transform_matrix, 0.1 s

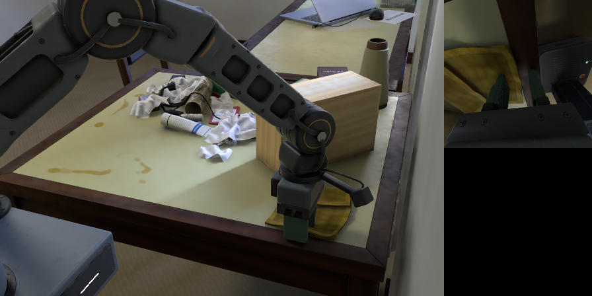R 436 362 745, 0 -3 -100, -4 -100 2, 36. Camera 578 -276 1256, -35 80 -48, 92 38 -4
matrix: 0.999 -0.044 0.003 0.436 -0.044 -0.999 -0.025 0.362 0.004 0.025 -1.000 0.745; gripper: 0.036

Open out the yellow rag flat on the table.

matrix: 0.999 -0.045 0.002 0.436 -0.045 -0.998 -0.032 0.363 0.004 0.032 -0.999 0.737; gripper: 0.027
